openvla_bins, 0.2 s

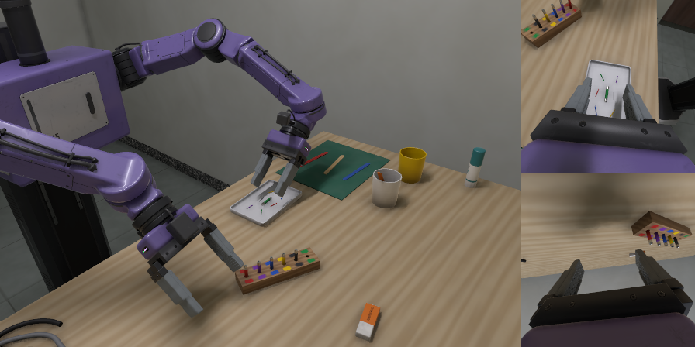R -71 170 602, 66 75 -1, 53 -46 71, 94. L 17 27 877, -44 89 -14, -77 -29 56, 58. Camera 521, -5 -86 -51

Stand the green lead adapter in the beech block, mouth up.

128 128 128 128 128 128 255 128 133 132 128 126 127 48
